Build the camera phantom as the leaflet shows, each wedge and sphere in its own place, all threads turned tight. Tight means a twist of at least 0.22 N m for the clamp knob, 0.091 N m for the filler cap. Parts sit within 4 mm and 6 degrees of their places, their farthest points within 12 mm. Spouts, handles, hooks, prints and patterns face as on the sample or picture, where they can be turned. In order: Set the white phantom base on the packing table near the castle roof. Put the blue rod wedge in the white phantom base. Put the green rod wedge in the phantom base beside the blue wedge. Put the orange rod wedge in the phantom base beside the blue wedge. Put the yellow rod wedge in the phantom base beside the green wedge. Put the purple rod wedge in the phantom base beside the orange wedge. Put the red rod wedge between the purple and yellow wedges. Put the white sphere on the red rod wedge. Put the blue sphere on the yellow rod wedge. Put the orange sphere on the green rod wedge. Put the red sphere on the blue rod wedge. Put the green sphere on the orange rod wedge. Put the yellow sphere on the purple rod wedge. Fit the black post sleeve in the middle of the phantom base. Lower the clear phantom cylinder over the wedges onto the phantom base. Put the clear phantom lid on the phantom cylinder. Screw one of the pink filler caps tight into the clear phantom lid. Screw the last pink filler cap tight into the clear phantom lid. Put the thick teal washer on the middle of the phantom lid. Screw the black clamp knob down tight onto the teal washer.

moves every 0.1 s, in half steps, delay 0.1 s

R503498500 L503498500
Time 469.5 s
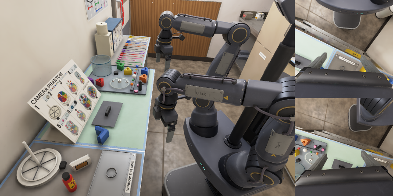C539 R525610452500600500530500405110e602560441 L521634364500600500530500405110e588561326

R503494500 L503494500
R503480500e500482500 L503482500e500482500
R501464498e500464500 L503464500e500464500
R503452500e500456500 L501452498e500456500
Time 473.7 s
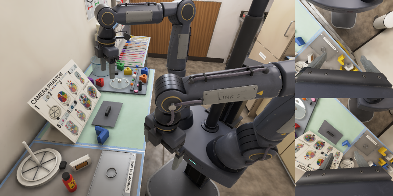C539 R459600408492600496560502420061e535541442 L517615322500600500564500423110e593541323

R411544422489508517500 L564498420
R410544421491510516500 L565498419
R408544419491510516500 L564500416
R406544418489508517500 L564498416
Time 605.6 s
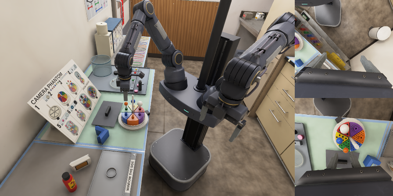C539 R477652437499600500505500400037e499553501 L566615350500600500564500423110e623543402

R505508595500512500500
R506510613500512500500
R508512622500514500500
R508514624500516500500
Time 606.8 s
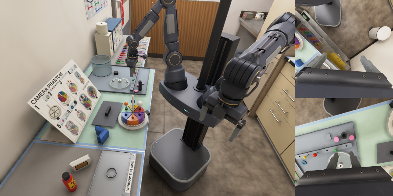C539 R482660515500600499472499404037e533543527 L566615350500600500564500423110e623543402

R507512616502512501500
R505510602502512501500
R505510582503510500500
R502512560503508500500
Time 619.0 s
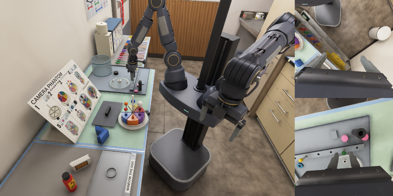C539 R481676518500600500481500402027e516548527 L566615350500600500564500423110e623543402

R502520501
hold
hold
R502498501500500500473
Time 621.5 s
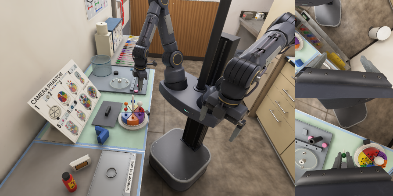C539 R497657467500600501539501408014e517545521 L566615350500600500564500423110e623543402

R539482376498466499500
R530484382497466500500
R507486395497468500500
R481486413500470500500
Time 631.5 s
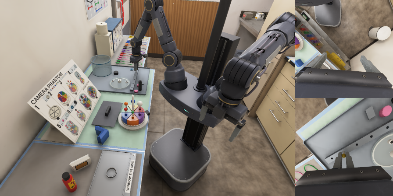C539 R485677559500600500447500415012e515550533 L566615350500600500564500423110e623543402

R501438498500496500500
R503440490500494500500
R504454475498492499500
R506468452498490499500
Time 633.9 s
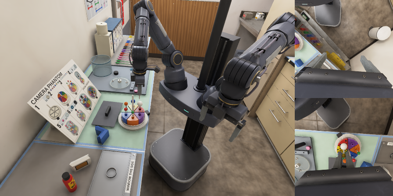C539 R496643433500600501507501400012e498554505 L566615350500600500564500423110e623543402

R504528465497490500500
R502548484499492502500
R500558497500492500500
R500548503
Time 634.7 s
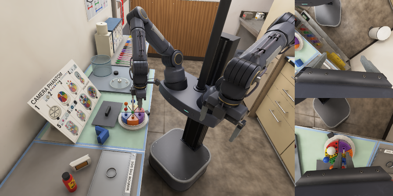C539 R497656423500600500516500401012e491561493 L566615350500600500564500423110e623543402

hold
hold
hold
R502508501e491508498
R502518501
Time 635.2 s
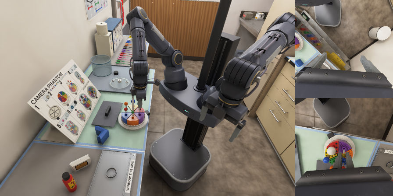C539 R496656423500600500516500401012e490562493 L566615350500600500564500423110e623543402

R500520503
R502518501
R502518501
R500518503
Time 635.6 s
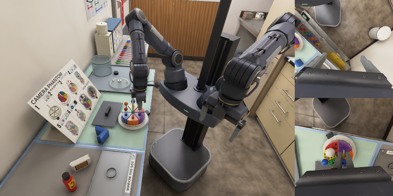C539 R496661423500600500516500401012e489563491 L566615350500600500564500423110e623543402

R500520503
R500522503
hold
hold
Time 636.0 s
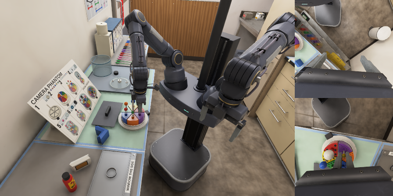C539 R496664423500600500516500401012e488564490 L566615350500600500564500423110e623543402

R500510503500500500510
R500510503500500500507
hold
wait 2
R502502501
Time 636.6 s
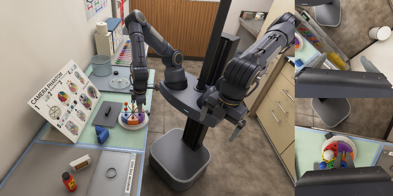C539 R496665424500600500516500401019e488565489 L566616350500600500564500423110e623543402

hold
hold
hold
hold
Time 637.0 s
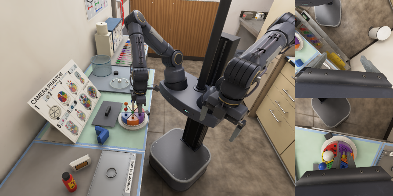C539 R496665423500600500516500401019e488565489 L566615350500600500564500423110e623543402

R500488503
R500472503
R500452503500496500500
R501440506500494500526
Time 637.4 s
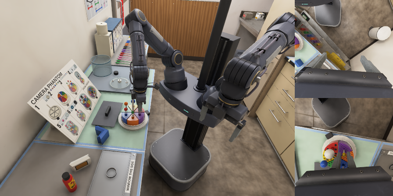C539 R496661424500600500517500401019e488563491 L566615350500600500564500423110e623543402

R501446518500492500500e513482535
R501462538500492500500
R499482564500492500500
R499500587500490500500
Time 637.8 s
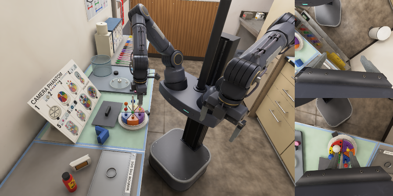C539 R496651429500600500522500403041e492559499 L566616350500600500564500423110e623543402

R498510612500488500500
R497512632500486500500
R498510634500486500500
R498510634500486500500
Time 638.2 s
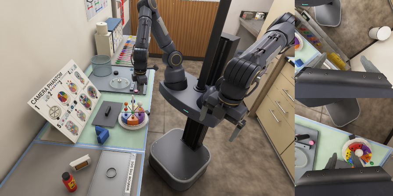C539 R496653454500600499532499405045e503551517 L566615350500600500564500423110e623543402

R495512638501486498500
R496512633503486500500
R497512629502486501500
R499510620500486500500
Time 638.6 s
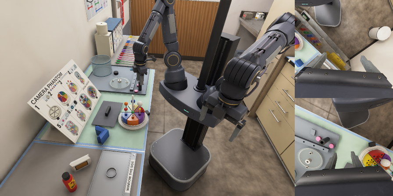C539 R495656487500600499542499409045e535542527 L566615350500600500564500423110e623543402

R498506594500488500500
R498508572502492501500
R499520544503494500500
R500532520503494500500
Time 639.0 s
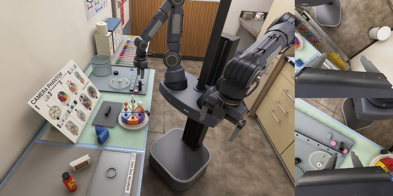C539 R495658502499600499547499412045e542541525 L566615350500600500564500423110e623543402

R500532507
R500526503
R500514500
R502506501
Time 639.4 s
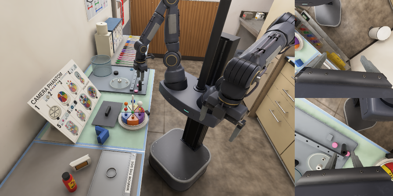C539 R495665504500600500549500413045e534542526 L566615350500600500564500423110e623543402

hold
hold
hold
R500506500500500500491
R500516500
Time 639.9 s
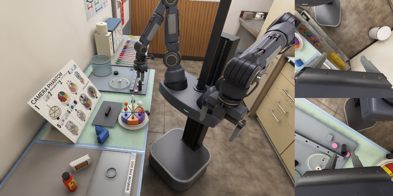C539 R495665504500600500549500413045e534542526 L566615350500600500564500423110e623543402

R502526501
R502534501
R503530500
R503520500
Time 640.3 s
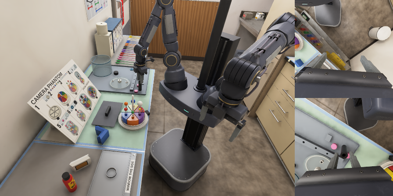C539 R495671504500600500549500413036e526544528 L566615350500600500564500423110e623543402

R503508500
R502502501
hold
R500498500497500500465
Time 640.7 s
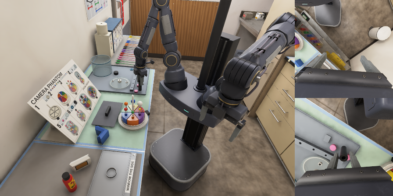C539 R495674504500600500549500413036e522546528 L566615350500600500564500423110e623543402

hold
R502500501500500500500
hold
hold
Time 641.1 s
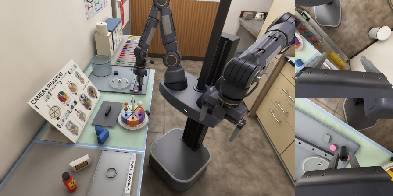C539 R495674504500600499549499413025e522546528 L566615350500600500564500423110e623543402

hold
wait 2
R502488501
R500474503
R500454503502498501500
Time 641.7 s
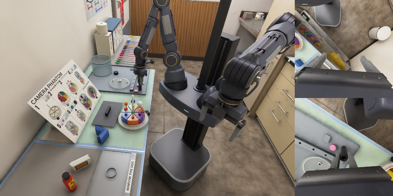C539 R495672504500600499549499413024e526544528 L566615350500600500564500423110e623543402

R503438500500496500500
R501434488500494500500
R498442473500490500500
R495452451500488500500
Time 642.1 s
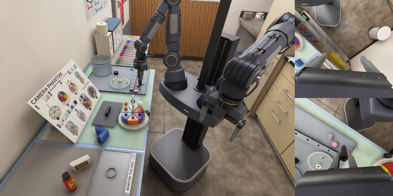C539 R495661503500600500551500414024e539541525 L566615350500600500564500423110e623543402

R490454427498488499500
R488452407498486499500
R486446393500484500500
R486442386500484500500
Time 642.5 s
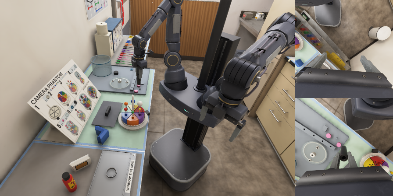C539 R493650488500600500559500420024e539542527 L566615350500600500564500423110e623543402

R488442385498484499500
R488440385497484500500e400524486
R486442386499484502500e394530474
R487442389499484502500
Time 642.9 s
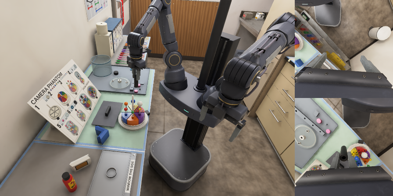C539 R489635459500600500570500429024e514547524 L566615350500600500564500423110e623543402

R488442390500482500500
R489446399500484500500
R491454410497488500500
R492466431497490500500
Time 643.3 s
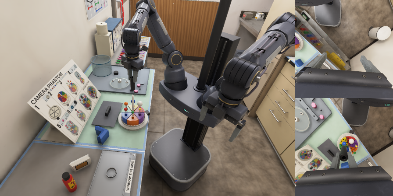C539 R486623435500600500578500438024e498554510 L566616350500600500564500423110e623543402

R495476454500492500500
R498492473
R499508489499498502500
R501516498
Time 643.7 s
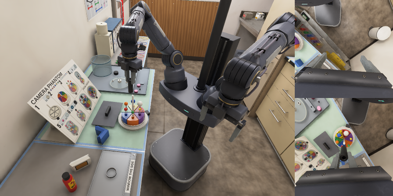C539 R484620426500600500581500441024e494557504 L566615350500600500564500423110e623543402

R502518501
R500512503
R500506503
hold
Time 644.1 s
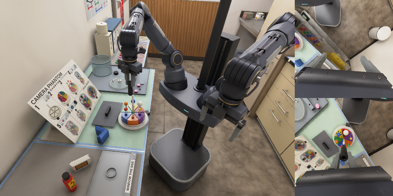C539 R484623426500600500581500442024e494557504 L566615350500600500564500423110e623543402

hold
hold
R505500506
R509504512
R512510517
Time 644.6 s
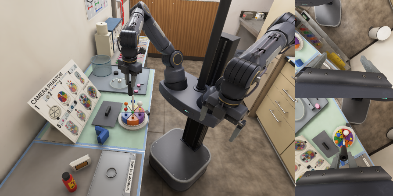C539 R484624426500600500581500442024e494557504 L566616350500600500564500423110e623543402

R514514518498500499500
R509512512
R505512506
R503514502
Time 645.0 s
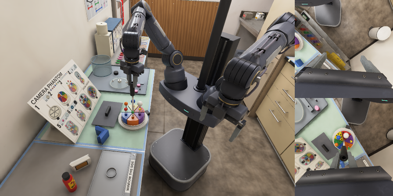C539 R487626429500600499581499442024e495556507 L566615350500600500564500423110e623543402

R502510501
R502504501
hold
hold
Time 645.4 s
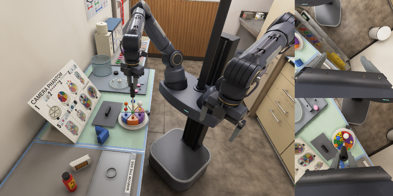C539 R487629429500600499581499442024e495556506 L566615350500600500564500423110e623543402

R500508503e490508500
R500518503
R502536501
R502552501
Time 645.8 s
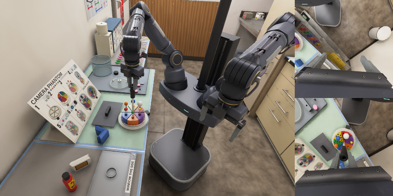C539 R487631429500600499581499442024e493557507 L566615350500600500564500423110e623543402

R502564501
R500570503
R500572503
R502568501
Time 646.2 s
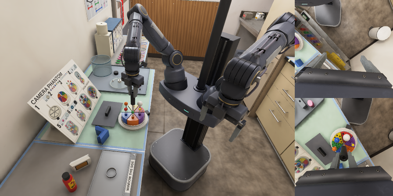C539 R487644429500600499581499442024e490561504 L566615350500600500564500423110e623543402

R502552501e480522487
R502536501e483518492
R500524503
R502514504
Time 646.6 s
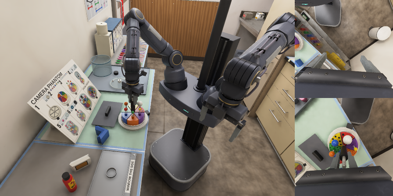C539 R487657429500600499581499442024e485565501 L566616350500600500564500423110e623543402

R502508501
hold
hold
R500500503500498500510
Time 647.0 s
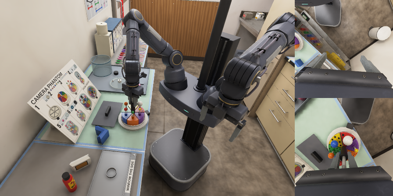C539 R487659429500600499581499442024e485566500 L566615350500600500564500423110e623543402

R502500501500498500505
hold
hold
hold
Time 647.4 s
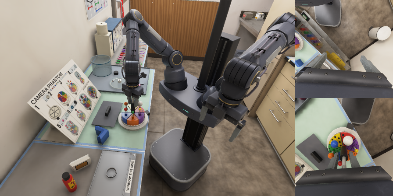C539 R487659429500600499582499442034e485566500 L566616350500600500564500423110e623543402

hold
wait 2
R500488503
R500474503499502502500
R500452503498504503500
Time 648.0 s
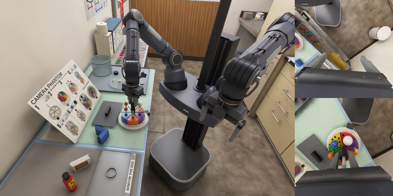C539 R487657429500600499582499442029e486565501 L566615350500600500564500423110e623543402

R500432503499506504500
R498420506498508506500
R493418512497510508507
R484436531498510509500e534474541
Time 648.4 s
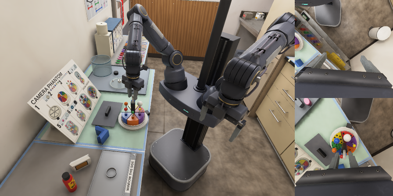C539 R486645429497600498579501439029e491559505 L566615350500600500564500423110e623543402

R473460552498510509500
R459484577497510508500
R451500594497510508500
R443506607496512509500
